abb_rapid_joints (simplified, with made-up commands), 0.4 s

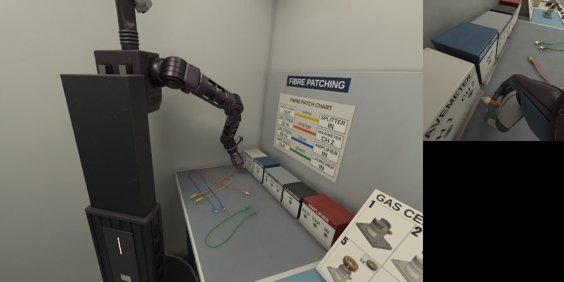R joints 58 44 -119 64 59 -57 -148, 424 -419 39, 51 -26 -82, -81 -48 -35, 2, tips 15 28 90, 15 48 91, 5 37 54, -9 36 48, -18 35 43. Torso joints 909. Base. Camera -638 -478 576, 92 22 -34, 24 -97 1
MoveAbsJ [58.0,43.7,-119.2,63.8,59.4,-57.0,-147.9], v10, fine, tool0;
g_MoveTo 2.1;
Set_thumb [15.1,27.8,89.9];
Set_index [15.4,47.7,91.3];
Set_middle [5.3,37.5,53.6];
Set_ring [-8.5,36.0,47.6];
Set_little [-18.2,34.8,43.3];
Set_torso [908.9];
Set_base [0.0,0.0,0.0];

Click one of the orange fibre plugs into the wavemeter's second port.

MoveAbsJ [57.9,43.9,-119.3,64.0,59.2,-56.9,-147.7], v10, fine, tool0;
g_MoveTo 0.0;
Set_thumb [16.1,31.8,88.9];
Set_index [16.4,43.6,89.4];
Set_middle [5.3,37.1,53.5];
Set_ring [-8.7,36.4,47.4];
Set_little [-17.7,34.4,43.4];
